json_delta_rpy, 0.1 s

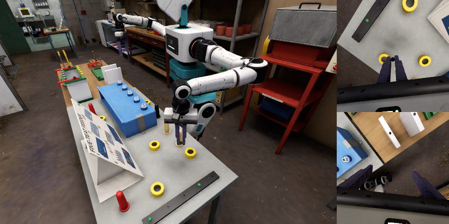R 400 -439 275, 0 0 -100, -50 -87 0, 128. L 316 532 112, 0 0 -100, 89 -45 -1, 13. Base. Camera 529 1015 643, -26 -78 -57, -94 34 -4

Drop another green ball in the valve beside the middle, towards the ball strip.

{"left": {"position": {"x": 11.2, "y": -23.4, "z": 5.2}, "rotation": {"roll": 0.0, "pitch": -0.1, "yaw": -0.9}, "grip": 0.07}}
